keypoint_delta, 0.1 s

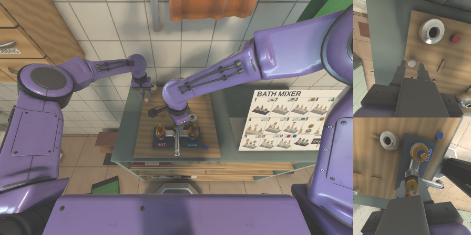R 2 496 275, 0 100 0, 45 0 -89, 31. L -176 566 508, 0 100 0, 100 0 1, 34. Base. Head 0 57. Camera 628, 0 84 54, 100 0 0

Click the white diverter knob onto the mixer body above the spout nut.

R500500500507500494493500507 L500513500 B500500500
